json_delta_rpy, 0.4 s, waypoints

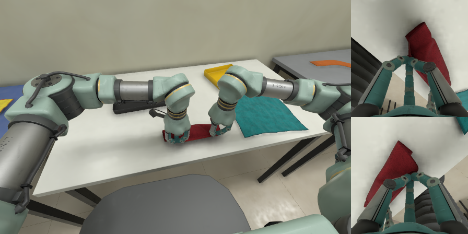R 423 -242 41, 5 2 -100, -99 -11 -5, 0, tips 0 -4 148, 9 6 147, -5 4 149. L 416 -82 41, 5 -2 -100, 100 -5 5, 0, tips 0 4 147, 7 -3 148, -6 -4 149. Base. Head -11 46. Camera 105 -17 499, 68 -13 -72, -19 -98 0

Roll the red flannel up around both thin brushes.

{"right": {"position": {"x": -4.9, "y": 0.2, "z": -17.5}, "rotation": {"roll": 0.1, "pitch": 0.0, "yaw": 0.1}, "grip": 0.25, "thumb": {"thumb_x": 0.0, "thumb_y": 26.4, "thumb_z": -18.5}, "index": {"index_x": -31.3, "index_y": -18.7, "index_z": -24.8}, "middle": {"middle_x": 30.6, "middle_y": -18.9, "middle_z": -28.1}}, "left": {"position": {"x": -5.3, "y": -0.7, "z": -17.9}, "grip": 0.27, "thumb": {"thumb_x": 0.0, "thumb_y": -25.1, "thumb_z": -17.5}, "index": {"index_x": -32.6, "index_y": 18.1, "index_z": -27.8}, "middle": {"middle_x": 32.6, "middle_y": 19.5, "middle_z": -28.9}}}
